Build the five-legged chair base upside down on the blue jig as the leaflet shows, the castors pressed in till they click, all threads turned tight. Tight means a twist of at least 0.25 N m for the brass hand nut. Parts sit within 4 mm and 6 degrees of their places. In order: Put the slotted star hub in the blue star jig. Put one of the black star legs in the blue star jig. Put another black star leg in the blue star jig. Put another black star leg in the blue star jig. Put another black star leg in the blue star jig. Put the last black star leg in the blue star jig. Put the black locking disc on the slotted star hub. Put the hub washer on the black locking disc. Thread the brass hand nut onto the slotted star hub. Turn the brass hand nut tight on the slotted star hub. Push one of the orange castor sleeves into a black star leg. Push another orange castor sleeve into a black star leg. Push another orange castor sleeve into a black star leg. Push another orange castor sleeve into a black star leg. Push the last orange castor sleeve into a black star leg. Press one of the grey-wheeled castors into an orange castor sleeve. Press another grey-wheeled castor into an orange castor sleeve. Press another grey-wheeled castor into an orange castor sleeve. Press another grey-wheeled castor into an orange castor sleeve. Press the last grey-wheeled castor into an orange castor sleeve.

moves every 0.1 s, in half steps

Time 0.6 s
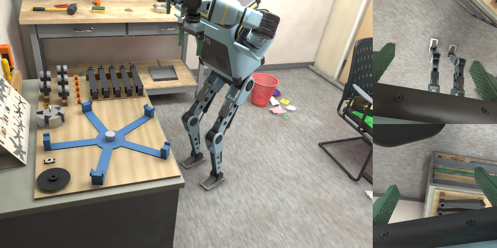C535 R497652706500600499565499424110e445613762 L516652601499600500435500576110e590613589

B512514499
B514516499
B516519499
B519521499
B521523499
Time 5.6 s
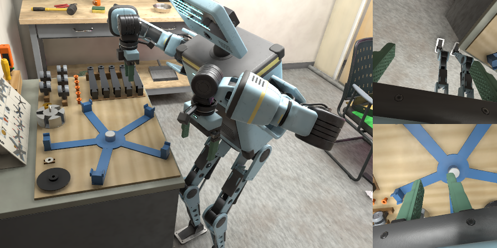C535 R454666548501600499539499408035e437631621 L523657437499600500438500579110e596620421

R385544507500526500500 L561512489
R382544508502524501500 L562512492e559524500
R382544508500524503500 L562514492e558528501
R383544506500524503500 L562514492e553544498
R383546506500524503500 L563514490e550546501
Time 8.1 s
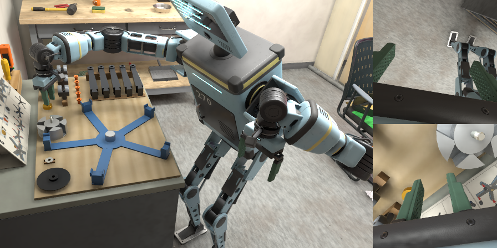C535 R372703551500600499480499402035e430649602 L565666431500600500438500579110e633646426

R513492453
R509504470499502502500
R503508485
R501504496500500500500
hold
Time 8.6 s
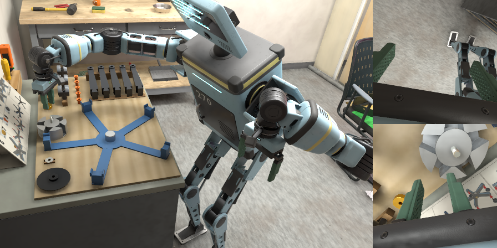C535 R374702544500600499480498402035e430649597 L565666431500600500438500579110e633646426

hold
R512492472
R522488447
R522496447
R514510463
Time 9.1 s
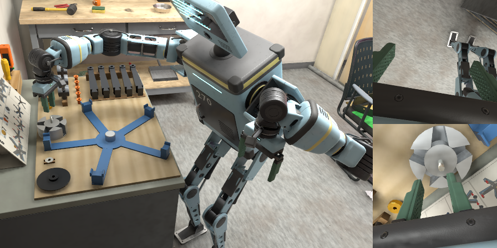C535 R378701535500600499480499402035e430648592 L565666431499600500438500579110e634646426

R505510482
R501504496
hold
hold
R503526500
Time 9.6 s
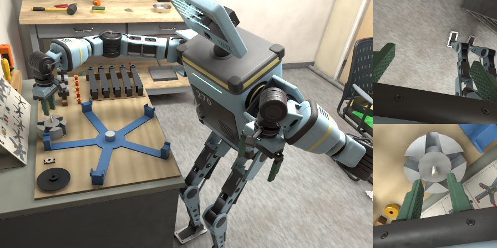C535 R378702533500600499480499402035e430649590 L565666431499600500438500579110e633646426

R502552501
R499560502
R500550500
R501530498
hold
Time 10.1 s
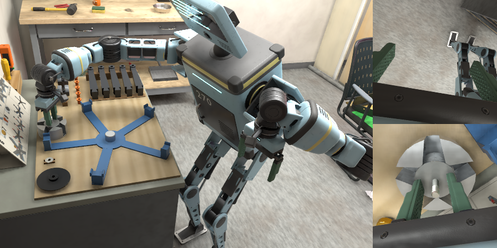C535 R379715533500600499480499402035e430654590 L565666431500600500438500579110e633646426

hold
R500500500499500502465
hold
hold
hold
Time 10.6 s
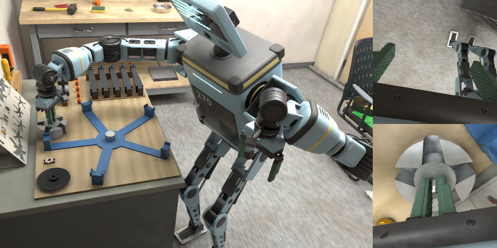C535 R379715533499600498480498402010e430654591 L565666431499600500438500579110e634646426

hold
hold
R502472501
R508444499
R533426494
R566430493500498500500
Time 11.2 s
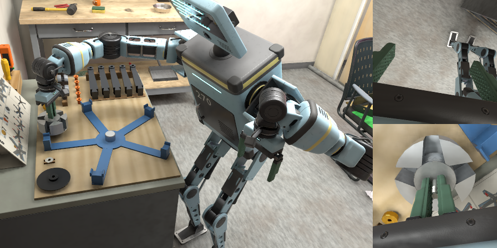C535 R382706533499600498480498402009e430650594 L565666431500600500438500579110e633646426

R595450491e501470547
R616472488498496499500e503480548
R627484486e505486542
R627482486500498500500
R627484486500496500500
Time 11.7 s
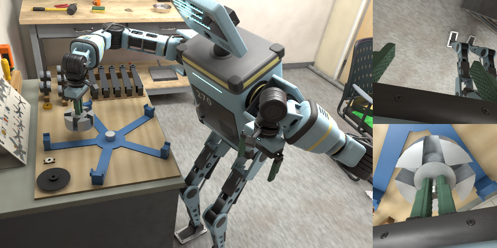C535 R412698530499600498482498402009e431645605 L565666431500600500438500579110e634646426

R625486485
R608490488
R587500490500498500500
R556516493
R529530496e499506492
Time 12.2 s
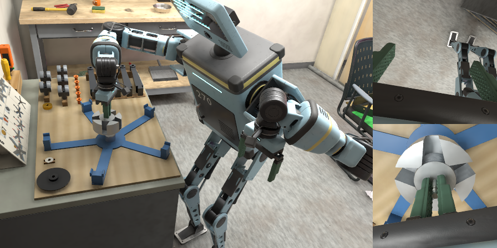C535 R438699527498600498484498401009e431645604 L565666431500600500438500579110e634646426

R511522498
R503504500
hold
hold
R502510501501498498500
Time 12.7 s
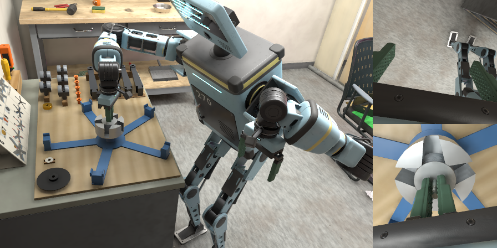C535 R440702527499600498484498401009e431645604 L565666431499600500438500579110e634646426

R502522501
R501522498
R501516498
hold
R502500501
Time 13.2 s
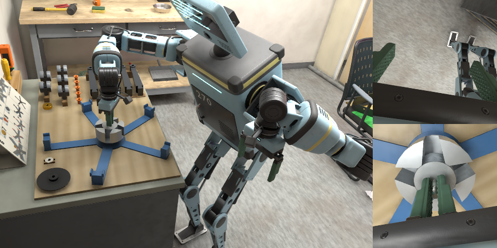C535 R440708527500600499485499401009e430648603 L565666431500600500438500579110e634646426

hold
hold
R500510500
R500526500500500500526
R500530500
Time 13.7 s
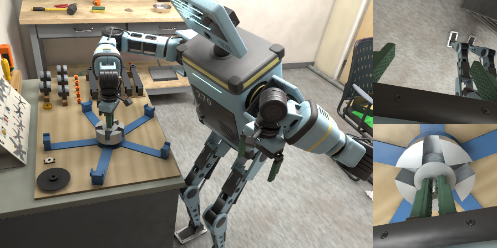C535 R440710527499600499485499401017e430649603 L565666431499600500438500579110e634646426

R502524501
R502516501
hold
hold
hold
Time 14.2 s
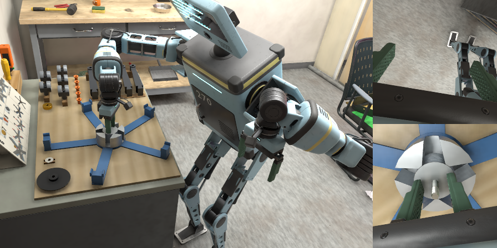C535 R440714527499600499485499401035e430651603 L565666431500600500438500579110e634646426

R500472500
R499442502
R500420507500502500500e504460512
R503416520501506498500e506454519
R506434548501516498500e509470546
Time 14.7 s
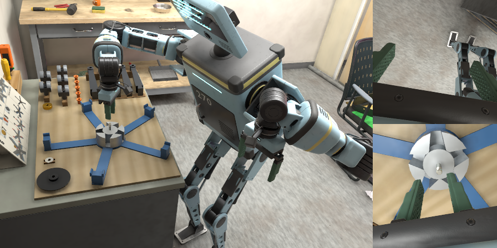C535 R440696530500600499482499402035e431643606 L565666431499600500438500579110e634646426

R510464580500526500510
R513488604500532500500
R515502618500536500500
R516508624501538498500
R517508622501538498500
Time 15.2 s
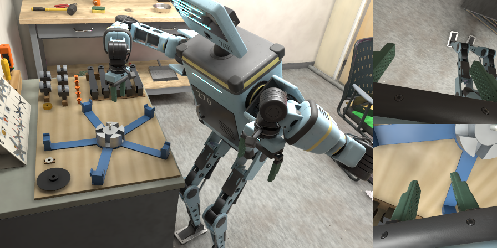C535 R444695560500600499451499413045e439646634 L565666431499600500438500579110e634646426

R516508624501538498500
R516508624501538498500
R513508624501538498500
R512508623501538498500e616540599
R510508625503538500500e626544586
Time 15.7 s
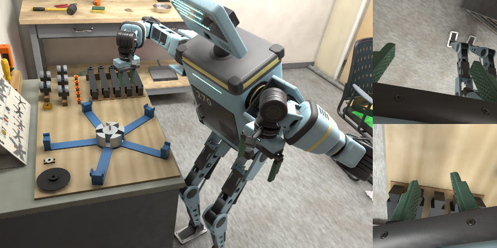C535 R448697594500600498423499436045e466655665 L565667431499600500438500579110e633647426

R513506624503536500500e632540570
R523506621501536498500e646516561
R532510615501534498500e652482548
R534514597503530500500e636468529
R530516575502524501500
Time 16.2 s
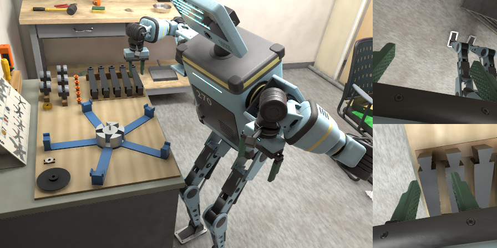C535 R456700624501600499407500463045e505656680 L565667431500600500438500579110e634646426

R519526545502516501500
R508536523
R501526508501502498500
R500508503 L500500500
hold
hold
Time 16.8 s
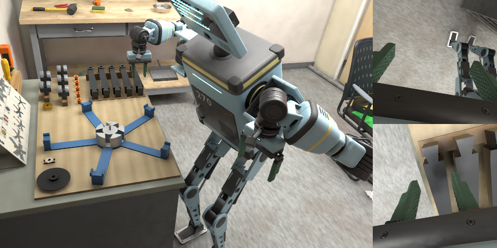C535 R457706629501600499405500468045e515656680 L565666431499600500438500579110e633646426

R495516518
R486534537499500502500e524510500
R485546546e527512500
R487552542500500503500e521510498
R493552527e511506498
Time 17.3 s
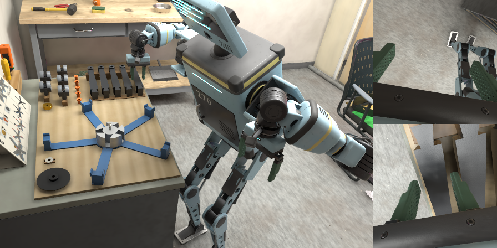C535 R455715638500600499405499468045e519658680 L565666431500600500438500579110e634646426

R496544509e504506501
R499524502
R500506500
hold
R501500498500500500460
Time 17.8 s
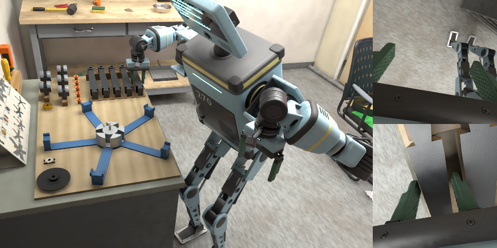C535 R454721639499600499405499468045e520659680 L565666431499600500438500579110e634646426

R500500500500500500460
R500500500500500500464
hold
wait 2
R500472500
R498442499e498494499
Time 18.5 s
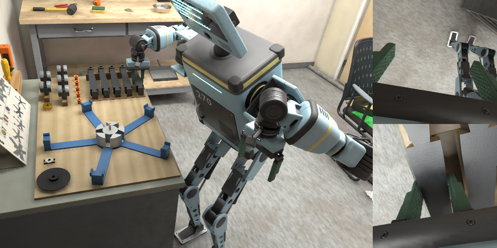C535 R454719639499600499405499468035e520658680 L565666431500600500438500579110e634646426

R492420490500504500500e489492502
R486414475500510500500e464490502
R470438445500518500500e426488502
R455466417500528500500e389488495
R451484395501534498500e363486482
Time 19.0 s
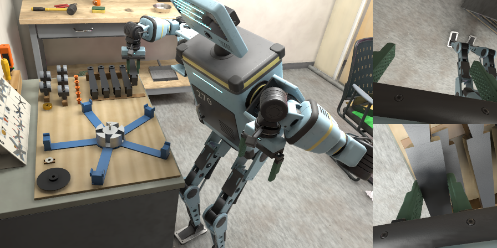C535 R448701628499600499402499482035e505655680 L565666431499600500438500579110e634646426

R457492384500536500500e359490467
R468496378499534502500
R481496374499534502500
R495496372499534502500
R506496373499532502500
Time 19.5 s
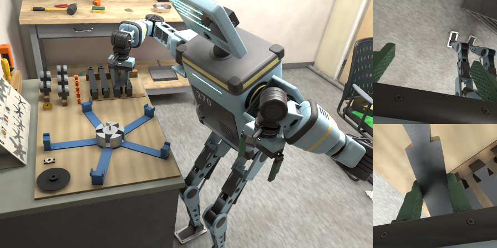C535 R441700594499600499401499515035e467653666 L565666431499600500438500579110e633647426

R520496375500532500500
R530496377498534499500e399494397
R542494381497538500500
R550494391499538502500
R551502406500532500500
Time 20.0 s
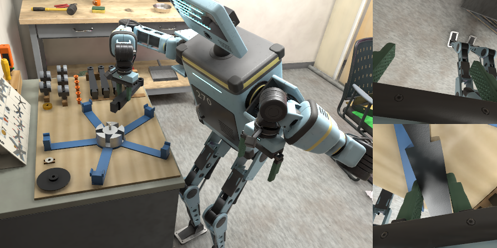C535 R450699561499600499411499546035e441652637 L565666431500600500438500579110e634646426

R542510427498526499500e460498414
R525526457498518499500e480502449
R511534481
R505524496500502500500
hold
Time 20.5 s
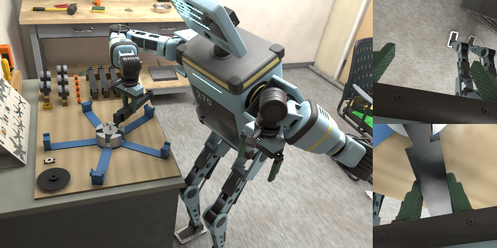C535 R457705550499600499419500558035e435653624 L565666431500600500438500579110e634646426

R500500500
hold
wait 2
R500506503501500498500
R500514503
R500516503501502498500
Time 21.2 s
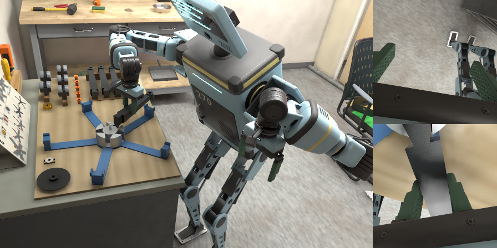C535 R457707550500600500419500558035e435654624 L565666431499600500438500579110e634646426

R500514503
R500510500
hold
hold
hold
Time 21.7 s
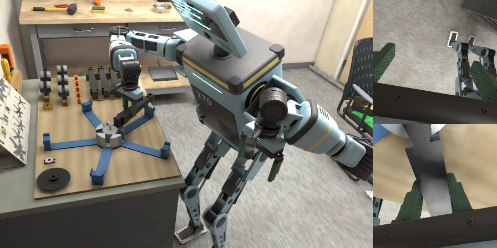C535 R457709550500600500419500559035e435655624 L565666431499600500438500579110e634646426

R500518500
R500540500500500500512
R500548500
R500540500
R500524500
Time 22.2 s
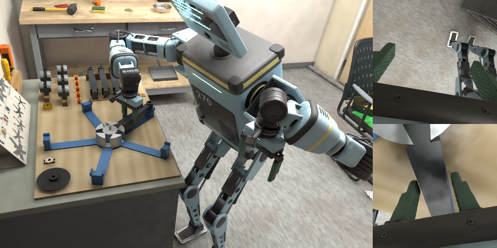C535 R457719550500600500419500559047e435660624 L565666431500600500438500579110e634646426

R500508500
hold
hold
R500472500
R499442502
R494422508500496500500e502462514
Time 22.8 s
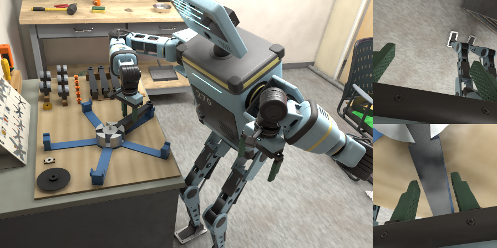C535 R456713550500600500419500559047e435658624 L565666431500600500438500579110e634646426

R486418520500490500500
R471438545500480500500
R456468574501470498500
R449488596501462498500
R449496608500458500500
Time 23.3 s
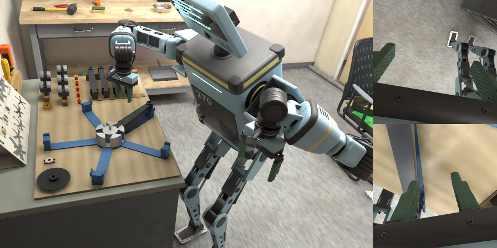C535 R447699566500600499408501539047e444652643 L565666431500600500438500579110e634646426

R457500617500458500500
R469500620500458500500
R483500622500458500500e603504590
R493500625500458500500
R505500621500458500500
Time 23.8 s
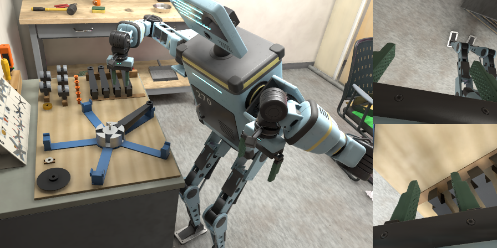C535 R440699599500600498400500501047e472653669 L565666431499600500438500579110e634646426

R515502618502458501500
R519506601502462501500e606508537
R517512580501468498500e582510523
R510526549501480498500
R504534525502490501500
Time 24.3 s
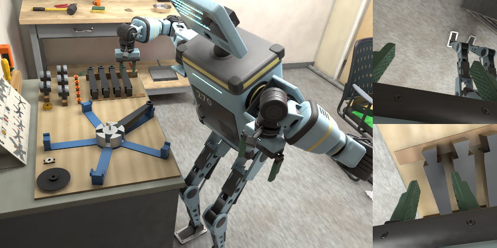C535 R444703623500600499405500470047e497655679 L565666431499600500438500579110e634647426

R503524510
R500508503
hold
hold
hold
hold
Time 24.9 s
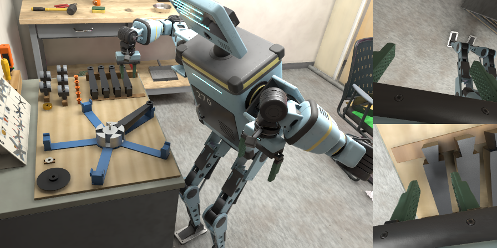C535 R444706625500600499405499469047e499654679 L565666431499600500438500579110e633646426

R493516517
R486532537
R485544546e525508506
R487552542
R492550526
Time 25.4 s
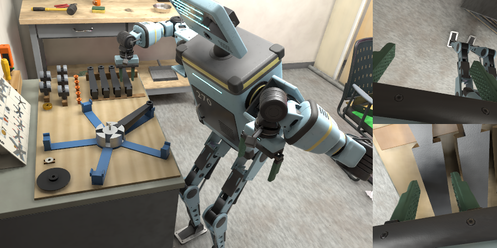C535 R441716634500600499405499469047e503655680 L565666431499600500438500579110e633647426

R498544510
R499526502
hold
hold
R500498500499500502460
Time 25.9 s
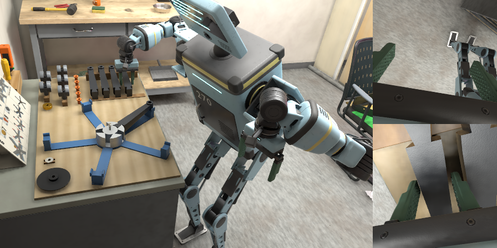C535 R441721634499600499405499469044e503655680 L565666431499600500438500579110e634646426

R500500500499500502460
R500500500500500500463
hold
hold
hold
R500474500e504504501
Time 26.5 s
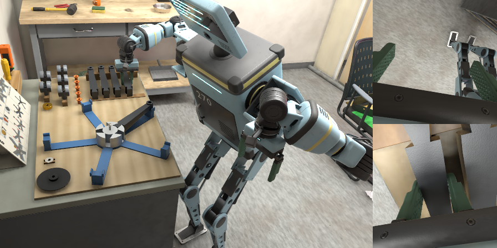C535 R441721634499600499405499469035e503655680 L565666431499600500438500579110e633646426

R500446497e504504501
R499428484500508500500e491498499
R498424464500520500500e473496496
R495442433500536500500e445496491
R495468406500552500500e421496484
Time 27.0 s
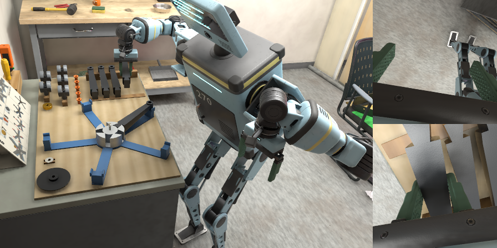C535 R440704627499600499401499484035e498655679 L565666431500600500438500579110e634646426

R494482391500560500500e402494473
R495488382500562500500e390496462
R496490380500562500500e385494448
R501492381498560499500
R508490381497558500500
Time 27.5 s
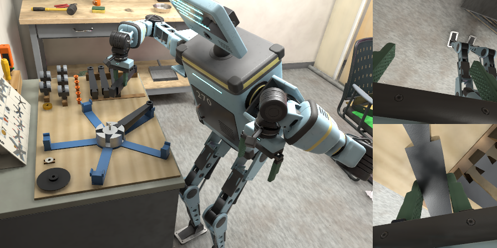C535 R440701595500600499408500540035e468653667 L565666431500600500438500579110e633646426

R515490381499558502500
R526490384500556500500
R534490385500556500500e410492398
R545490390497558500500
R554490396497560500500
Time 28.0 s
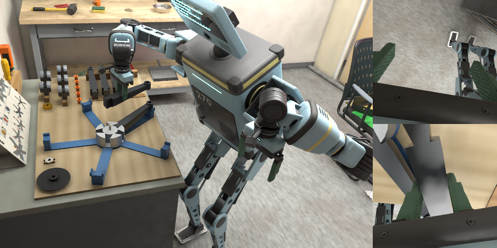C535 R448698563499600499442500582035e442651640 L565666431500600500438500579110e633647426

R556490395498562499500
R555490394498562499500e454482370
R550490391498564499500
R543490391498566499500
R537492399498560499500
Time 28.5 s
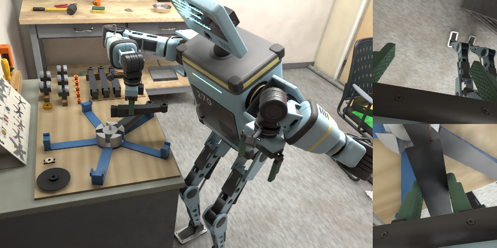C535 R462696534499600499498501600035e431648604 L565666431500600500438500579110e634646426

R530496411500552500500
R520514436500538500500
R512534459497526500500
R505544482e500516486
R501542496
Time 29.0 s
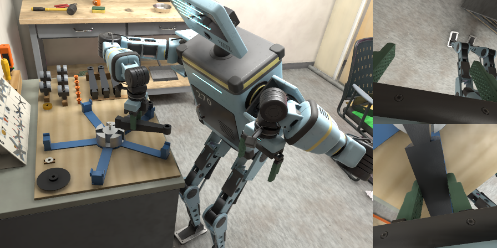C535 R467702518499600499530501595035e431649586 L565666431500600500438500579110e634646426

R499526502
hold
R500500500
hold
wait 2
R502504501501502498500
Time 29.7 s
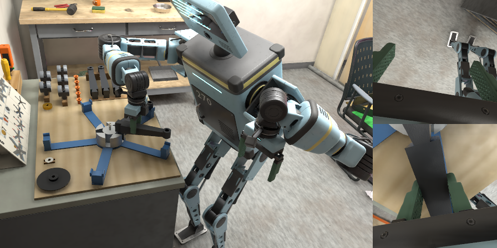C535 R467705518499600499530502595035e431651586 L565666431499600500438500579110e634646426

R502512501502502497500
R502516501
R502516501
R502510501
R500502500
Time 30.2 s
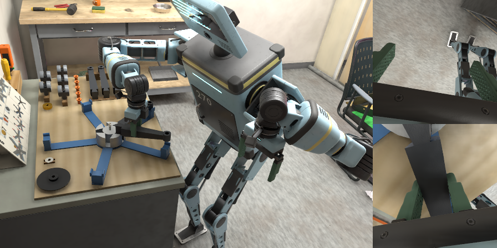C535 R467709518500600500531500595035e431653586 L565666431499600500438500579110e634646426

hold
hold
R500520500
R499540502500500500512
R499546502
R497540500
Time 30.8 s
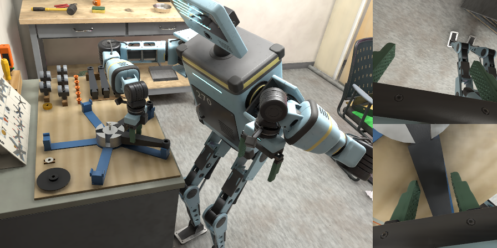C535 R467717518501600500531500595047e431657586 L565666431499600500438500579110e634646426

R500526500
hold
hold
hold
R500472500
R499444502
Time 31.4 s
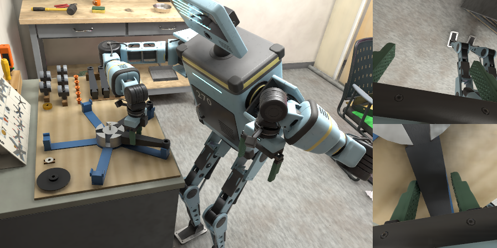C535 R467717518501600500531500595047e431658586 L565666431500600500438500579110e634646426

R496422509500502500500e498454510
R491418523500506500500e497448529
R480436552500514500500
R470466581501520498500
R460488602501524498500
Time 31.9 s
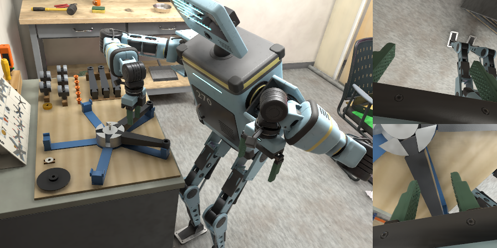C535 R463700529501600499540500592047e430649599 L565666431499600500438500579110e634646426

R455496613500526500500
R454500614500528500500
R451500612501528498500
R446500611503528500500
R445500613502528501500
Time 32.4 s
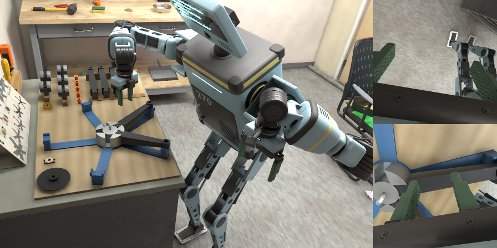C535 R449699560501600499562500578047e440651637 L565666431499600500438500579110e634646426

R451500612502526501500
R454500614503528500500
R460500616501528498500
R465500620500528500500e593508583
R467500621502528501500e593512570
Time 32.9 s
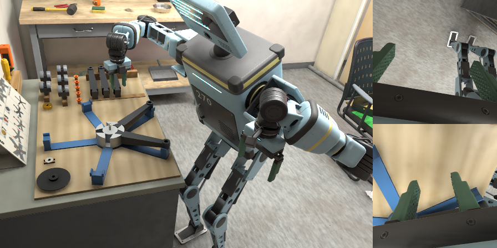C535 R437699592501600499581500559047e464653664 L565666431499600500438500579110e634647426

R467500621502528501500e589512555
R466500618502528501500e581510545
R467502616503528500500
R473506598501522498500
R479514578502518501500
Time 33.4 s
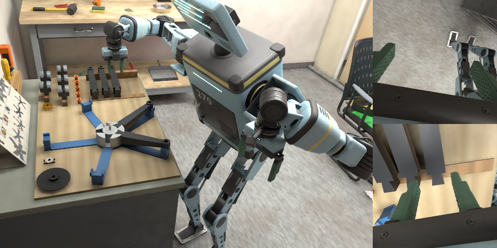C535 R429700623501600499593499537047e485655675 L565666431500600500438500579110e634646426

R486526548502512501500
R493534524
R496524509502502501500
hold
R501500498
